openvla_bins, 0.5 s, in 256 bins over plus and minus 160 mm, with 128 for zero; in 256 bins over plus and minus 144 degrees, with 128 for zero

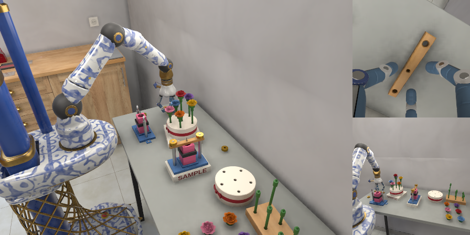R -38 -49 1410, 6 85 52, 94 -22 25, 50, tips 0 -32 147, 29 17 147, -29 17 146. Base. Camera 735, -5 -85 -53

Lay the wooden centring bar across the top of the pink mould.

128 136 133 128 128 128 77 128 129 128 126 127 128 130 127 128 128 128 128
